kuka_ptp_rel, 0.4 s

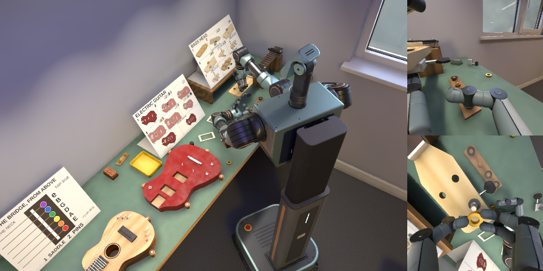R joints 59 -17 46 -10 -104 -166, 663 -80 175, 3 -2 -100, -100 4 -3, 17, tips 0 -19 129, 12 16 131, -12 14 130. L joints 34 -11 32 83 -75 -29, 568 -107 81, 9 -99 -5, -99 -9 -9, 55, tips 0 -28 107, 12 -100 131, -12 -100 131. Torso joints 744. Base. Camera -714 689 1497, 63 -23 -74, -41 -91 -6

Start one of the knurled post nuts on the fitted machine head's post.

R: PTP_REL {A1 0.06, A2 -0.28, A3 -0.46, A4 0.26, A5 0.62, A6 -1.31}
R: GRIP(1.9)
L: GRIP(56.2)
